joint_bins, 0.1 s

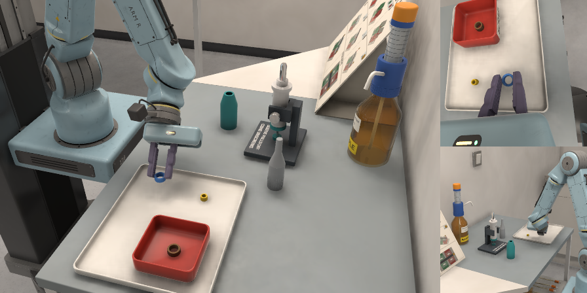R joints 35 19 16 139 -110 55 -47, 382 -258 50, 9 -74 -66, -99 -12 0, 20. Torso joints 377. Camera 664 -800 544, -22 78 -59, 96 28 0

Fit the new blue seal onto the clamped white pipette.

127 122 129 127 132 125 121 0 128
